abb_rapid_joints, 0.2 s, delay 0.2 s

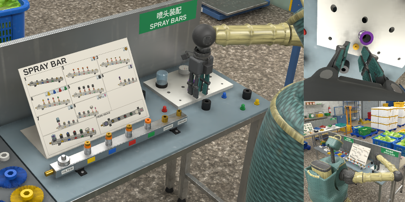R joints 93 61 91 118 -87 -92 65, 648 -276 43, 0 0 -100, -14 -99 0, 36. Torso joints 506. Base. Camera -344 1092 1050, 56 -63 -54, -72 -69 4
MoveAbsJ [93.5,60.8,90.7,117.6,-86.9,-92.5,64.9], vmax, fine, tool0;
g_MoveTo 35.6;
Set_torso [505.9];
Set_base [0.0,0.0,0.0];

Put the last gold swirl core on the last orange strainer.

MoveAbsJ [92.3,61.0,91.1,117.9,-88.1,-91.9,64.9], vmax, fine, tool0;
Set_torso [504.4];
